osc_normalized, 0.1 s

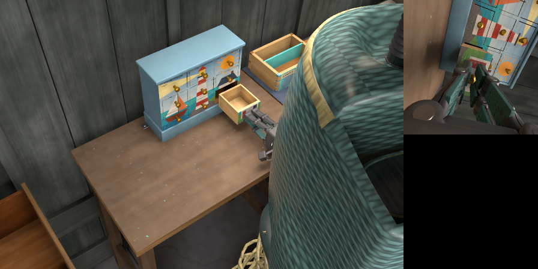R 490 42 885, 91 40 3, -3 -1 100, 10. Camera -401 429 1899, 64 -16 -75, -23 -97 0

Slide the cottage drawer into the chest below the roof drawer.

[0.022, 0.008, 0.005, 0.000, 0.000, 0.000, 1.00]
